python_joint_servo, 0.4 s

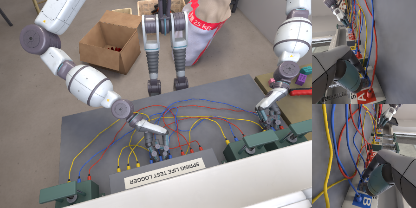R joints 58 48 -80 100 -6 -8 -7, 696 -91 53, 85 10 -51, -10 99 2, 0, tips 21 44 153, 25 71 155, 9 56 79. L joints 7 63 -24 103 -41 6 22, 609 412 54, 85 15 -50, -18 98 -2, 0, tips 21 -45 152, 24 -72 155, 9 -56 79. Torso joints 529. Camera 966 -82 828, -57 -1 -82, 6 100 -6
right.servo_j([1.009, 0.843, -1.393, 1.741, -0.097, -0.141, -0.124])
right.gripper.move(0.000)
right.move_thumb(0.021, 0.044, 0.153)
right.move_index(0.025, 0.071, 0.155)
right.move_middle(0.009, 0.056, 0.079)
left.servo_j([0.116, 1.100, -0.414, 1.796, -0.718, 0.109, 0.393])
left.gripper.move(0.000)
left.move_thumb(0.021, -0.045, 0.152)
left.move_index(0.024, -0.072, 0.155)
left.move_middle(0.009, -0.056, 0.079)
torso.move(0.529)

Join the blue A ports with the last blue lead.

right.servo_j([1.021, 0.832, -1.402, 1.719, -0.091, -0.133, -0.123])
right.move_thumb(0.024, 0.075, 0.142)
right.move_index(0.030, 0.041, 0.142)
right.move_middle(0.009, 0.056, 0.078)
left.servo_j([0.147, 1.095, -0.435, 1.775, -0.719, 0.118, 0.397])
left.move_thumb(0.025, -0.072, 0.142)
left.move_index(0.030, -0.045, 0.143)
